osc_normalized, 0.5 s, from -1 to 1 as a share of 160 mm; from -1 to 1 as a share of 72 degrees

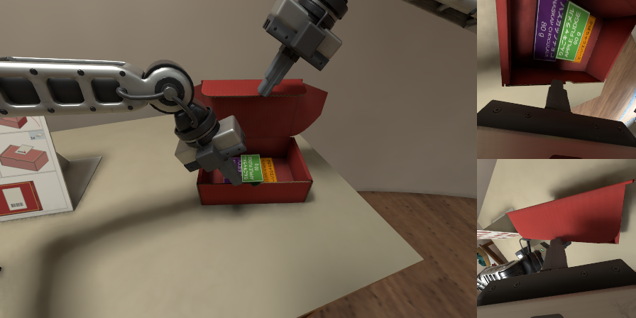R 457 -122 241, 7 50 -86, -12 -86 -50, 0. L 380 -53 91, -6 -43 -90, -13 -89 43, 0. Base. Head -10 42. Camera 122 -14 377, 73 -13 -67, -17 -99 0

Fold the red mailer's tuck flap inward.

[0.136, -0.016, -0.223, 0.000, 0.000, 0.000, 1.00, 0.000, 0.000, 0.000, 0.000, 0.000, 0.000, 1.00, 0.000, 0.000, 0.000, 0.000, 0.000]
